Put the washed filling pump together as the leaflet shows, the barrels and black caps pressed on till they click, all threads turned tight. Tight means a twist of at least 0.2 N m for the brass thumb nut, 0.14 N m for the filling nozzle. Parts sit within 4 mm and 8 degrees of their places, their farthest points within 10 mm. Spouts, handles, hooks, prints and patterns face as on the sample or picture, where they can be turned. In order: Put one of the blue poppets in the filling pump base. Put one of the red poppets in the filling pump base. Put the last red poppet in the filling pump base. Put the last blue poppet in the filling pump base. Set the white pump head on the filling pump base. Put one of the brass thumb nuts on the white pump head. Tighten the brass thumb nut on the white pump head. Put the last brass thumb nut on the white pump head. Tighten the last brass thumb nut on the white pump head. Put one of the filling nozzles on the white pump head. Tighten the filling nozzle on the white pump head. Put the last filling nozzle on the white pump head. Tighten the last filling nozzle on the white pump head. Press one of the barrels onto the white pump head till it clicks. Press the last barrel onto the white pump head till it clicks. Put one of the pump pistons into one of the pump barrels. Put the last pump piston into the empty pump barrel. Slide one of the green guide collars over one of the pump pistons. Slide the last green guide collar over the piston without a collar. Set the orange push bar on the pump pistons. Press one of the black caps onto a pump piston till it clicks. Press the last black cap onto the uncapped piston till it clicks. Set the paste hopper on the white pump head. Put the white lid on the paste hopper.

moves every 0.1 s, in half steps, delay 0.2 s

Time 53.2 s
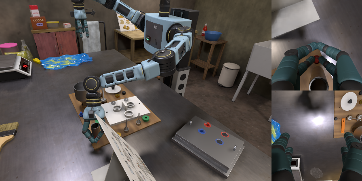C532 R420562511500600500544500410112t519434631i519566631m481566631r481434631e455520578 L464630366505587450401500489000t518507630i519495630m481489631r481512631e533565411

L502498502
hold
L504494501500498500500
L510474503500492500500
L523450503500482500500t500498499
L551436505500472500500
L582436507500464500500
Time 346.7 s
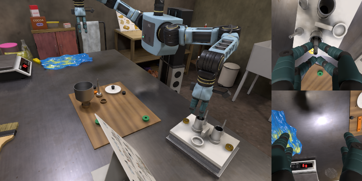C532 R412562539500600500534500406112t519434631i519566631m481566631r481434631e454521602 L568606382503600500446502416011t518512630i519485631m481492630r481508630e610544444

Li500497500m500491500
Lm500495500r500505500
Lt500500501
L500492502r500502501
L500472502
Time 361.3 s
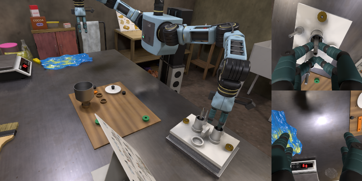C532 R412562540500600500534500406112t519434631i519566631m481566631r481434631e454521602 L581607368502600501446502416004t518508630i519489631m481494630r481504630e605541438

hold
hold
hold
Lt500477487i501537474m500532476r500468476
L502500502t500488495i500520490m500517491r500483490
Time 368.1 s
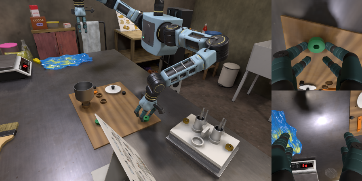C532 R412562539500600500534500406112t519434631i519566631m481566631r481434631e454521602 L515637410482597518428500431034t518524631i519474631m481480631r481520631e591552424

Lm500505500r500495500
Lm500504500r500495500
Lm500504500r500495500
Lm500505500r500495500
Lr500495500
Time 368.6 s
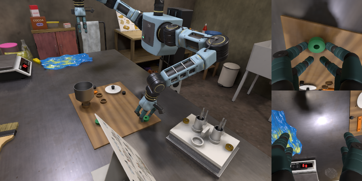C532 R412562539500600500534500406112t519434631i519566631m481566631r481434631e454521602 L515637410482597518428500431034t518525631i519474631m481487631r481512631e591552424

Lm500505500r500495500
Lm500505500r500495500
Lm500505500r500496500
Lt500496499i500507498m500505498r500495498
Lt500489497i500517495m500513493r500486493
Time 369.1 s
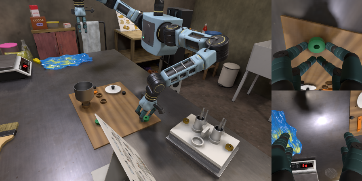C532 R412562539500600500534500406112t519434631i519566631m481566631r481434631e454521602 L515637410482597518428500431034t518525631i519474631m481493631r481507631e591552424

Lt500483495i500525491m500521487r500478487
Lt500483494i500525490m500522486r500478486
L502492502m500521487
L502486502r500478487
L500478502t500485495i500525490
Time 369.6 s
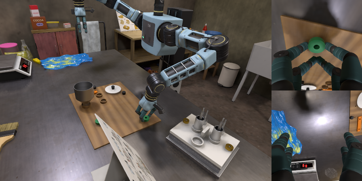C532 R412562539500600500534500406112t519434631i519566631m481566631r481434631e454521602 L515637410482597518428500431029t518522630i519477631m481495630r481505630e591552425

L500476502
L500480502
hold
hold
hold
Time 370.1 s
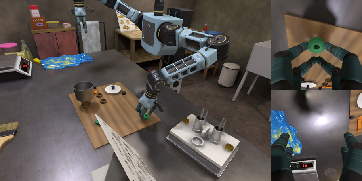C532 R412562539500600500534500406112t519434631i519566631m481566631r481434631e454521602 L515633410482597518428500431029t518522630i519477631m481495630r481505630e592552425

hold
hold
L501498504
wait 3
L504474501
L512448496e520502513
L529420488e532500524
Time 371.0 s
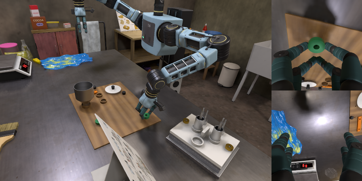C532 R412562539500600500534500406112t519434631i519566631m481566631r481434631e454521602 L515633410482597518428500431029t518522630i519477631m481495630r481505630e592552426

L548408479e541498533
L567408471500502500500e548496540
L578414465
L587422460
L591428457502502498500
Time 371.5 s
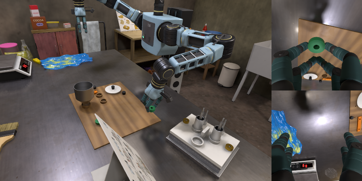C532 R412562539500600500534500406112t519434631i519566631m481566631r481434631e454520602 L526614405482597518428499431029t518522630i519477631m481495630r481505630e602551433

L595432455
L597436455e522496527
L599440454e517498522
L601442454e512498516
L601444454500502498500
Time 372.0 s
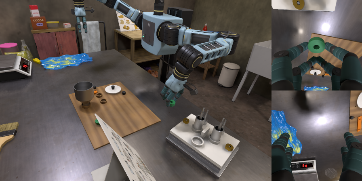C532 R412562539500600500534500406112t519434631i519566631m481566631r481434631e454521602 L544600396482597519427500432029t518522630i519477631m481495630r481505630e608550441

L601450454
L585470460500502498500e501472506
L568490469e498474502
L542500482
hold
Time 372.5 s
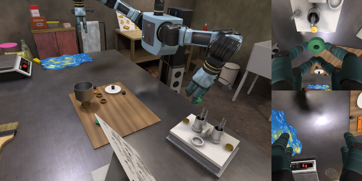C532 R412562539500600500534500406112t519434631i519566631m481566631r481434631e454521602 L565591386483597519426500432029t518522630i519477631m481495630r481505630e609546443

hold
hold
hold
L502502502
L504506499
L504508497
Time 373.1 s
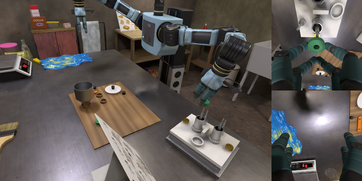C532 R412562539500600500534500406112t519434631i519566631m481566631r481434631e454521602 L568591384483597519426501432029t518522630i519477631m481495630r481505630e609546443

L503510495
L503510495
L504512497
L502512502
L501512504
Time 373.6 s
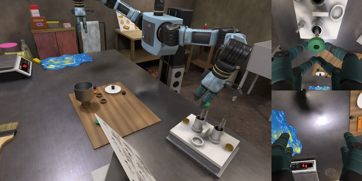C532 R412562539500600500534500406112t519434631i519566631m481566631r481434631e454521602 L569593383483597519426501432029t518522630i519477631m481495630r481505630e609546442

L501512504
L500512502
L500512502
L501512504
L503512506
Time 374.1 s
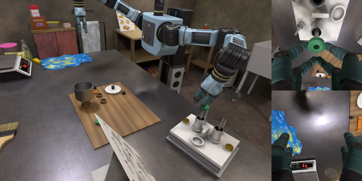C532 R412562539500600500534500406112t519434631i519566631m481566631r481434631e454521602 L569596382483597519426501432029t518522630i519477631m481495630r481505630e609547442

L503512504
L503510504
L500512502
L501512504
L500512502
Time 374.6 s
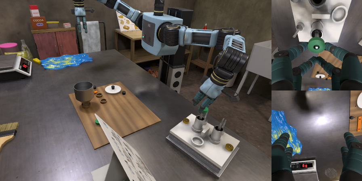C532 R412562539500600500534500406112t519434631i519566631m481566631r481434631e454521602 L569599383483597519426501432029t518522630i519477631m481495630r481505630e609547442

L502512502
L502512502
L503512504
L501512504
L500512502
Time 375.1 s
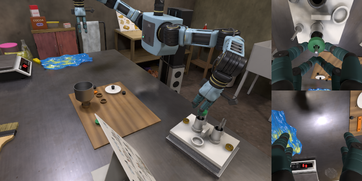C532 R412562539500600500534500406112t519434631i519566631m481566631r481434631e454521602 L569603383483597519426501432029t518522630i519477631m481495630r481505630e609548442

L500512502
L502512502
L503512504
L503512504
L500512502
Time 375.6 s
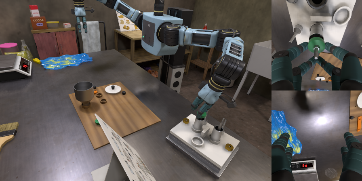C532 R412562539500600500534500406112t519434631i519566631m481566631r481434631e454521602 L569606383483597519426501432029t518522630i519477631m481495630r481505630e609548442

L500512502
L500512502
L502512502
L502512502e500510498
L500510502
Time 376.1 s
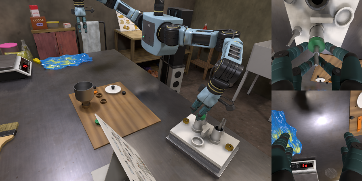C532 R412562539500600500534500406112t519434631i519566631m481566631r481434631e454521602 L569609383483597519426501432029t518522630i519477631m481495630r481505630e609548442

L500498502
hold
hold
hold
hold
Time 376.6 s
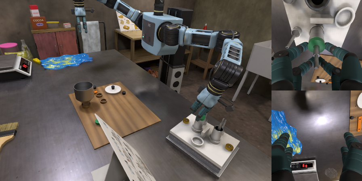C532 R412562539500600500534500406112t519434631i519566631m481566631r481434631e454521602 L569609383484597519426501432029t518522630i519477631m481495630r481505630e609549442

hold
Lt500488497i500521493m500517491r500482490
L500496502t500496499i500508498m500507497r500493497
Lt500501500i500499500m500499500r500501500
Lt500503500i500497500m500497500r500503500
Lt500505500i500496500m500495500r500505500
Lt500514500i500487500m500477500r500523500
Lt500510500m500477500r500524500
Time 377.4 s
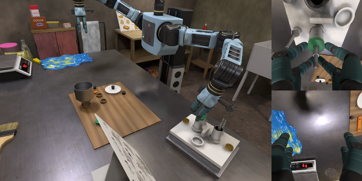C532 R412562539500600500534500406112t519434631i519566631m481566631r481434631e454521602 L569609383483597519426501432036t518525631i519473631m481492631r481508631e609549442

Lt500503500i500494500
Li500502500m500491500
L503494504
L499476504m500498500
L489458506
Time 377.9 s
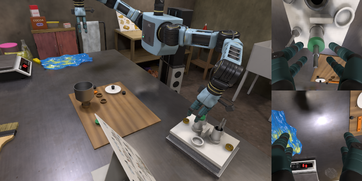C532 R412562539500600500534500406112t519434631i519566631m481566631r481434631e454521602 L569609383483597519426501432050t518532631i519466631m481469631r481532631e609549442

L457454510
L421464515
L394486520
L382504522
L380518524500498502500
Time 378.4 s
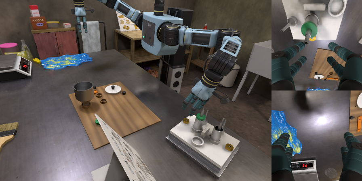C532 R412562539500600500534500406112t519434631i519566631m481566631r481434631e454521602 L555602385484597519426501432049t518532631i519467631m481468631r481532631e607547439

L380524524
L380526524e453514454
L380528524e445516451
L380528524e439520450
L380528524
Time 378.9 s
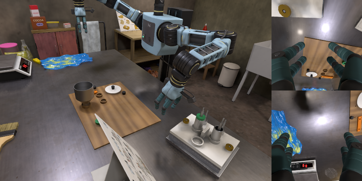C532 R412562539500600500534500406112t519434631i519566631m481566631r481434631e454521602 L530607390484597519427501432049t518532631i519467631m481468631r481532631e597549429

L380526522
L382528522
L382528522498498502500
L382528524
L382528524
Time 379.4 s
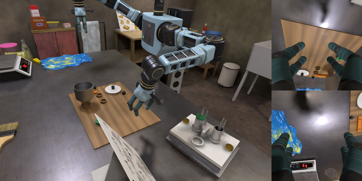C532 R412562539500600500534500406112t519434631i519566631m481566631r481434631e454521602 L501614395483597519427501431049t518532631i519467631m481468631r481532631e580552419

L380528524
L380528522
L382530522
L384532522498498502500
L388538521
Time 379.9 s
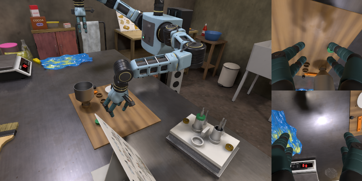C532 R412562539500600500534500406112t519434631i519566631m481566631r481434631e454521602 L476620399483597519427501431049t518532631i519467631m481468631r481532631e558558414

L410542518
L435544513e427516512
L467530507
L486514502
hold
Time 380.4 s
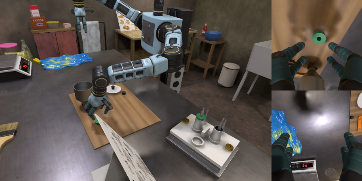C532 R412562539500600500534500406112t519434631i519566631m481566631r481434631e454521602 L458629403483597519428501431049t518532631i519467631m481468631r481532631e539562416

hold
hold
L502512502
L502526502
L502538502
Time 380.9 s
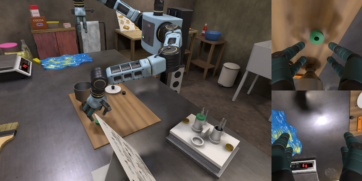C532 R412562539500600500534500406112t519434631i519566631m481566631r481434631e454521602 L457631403482597519428500431049t518532631i519467631m481468631r481532631e539563416

L502538502
L502526502
hold
hold
Lt500495500i500505500m500505500r500495500
